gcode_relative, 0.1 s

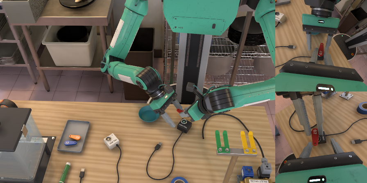R 565 -42 42, 30 63 -71, 90 -43 0, 66. L 570 -14 93, -32 -53 -79, -86 52 0, 21. Camera 1328 -18 1005, -67 -16 -73, -19 98 -4

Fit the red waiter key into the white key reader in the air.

T1 G91 G1 X3.4 Y-11.3 Z3.7 A0.0 B0.1 C-3.6 S66.1
T2 G91 G1 X1.7 Y-2.2 Z1.5 A0.0 B0.1 C0.9 S0.0
